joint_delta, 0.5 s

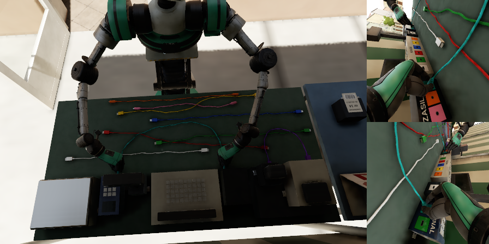R joints 47 46 -41 67 98 -52 -110, 630 -297 47, 61 -2 -79, 2 100 0, 1, tips 17 35 124, 16 57 126, 7 45 62, -10 43 56, -22 42 51. L joints 64 48 -72 71 109 -36 -101, 639 223 47, 61 2 -79, -3 100 0, 0, tips 16 -37 124, 16 -59 126, 7 -45 63, -10 -43 56, -22 -41 51. Torso joints 288. Base. Camera 823 27 1099, -37 1 -93, 7 100 -2

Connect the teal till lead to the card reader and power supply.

R511485499473498498488499t500519493i504480491m500500500r500500500l501500500 L501480508464507492480499t502479492i503522491m500500501r500500500l500500500 B500500500
